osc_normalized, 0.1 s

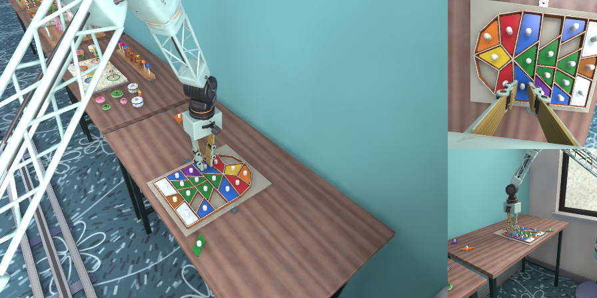R 730 366 42, 0 0 -100, -100 4 0, 30. Base. Camera 277 -363 863, 45 60 -66, 80 -60 0

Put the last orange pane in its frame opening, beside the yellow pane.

[0.004, -0.002, 0.040, 0.000, 0.000, 0.000, 0.66, 0.000, 0.000, 0.000]
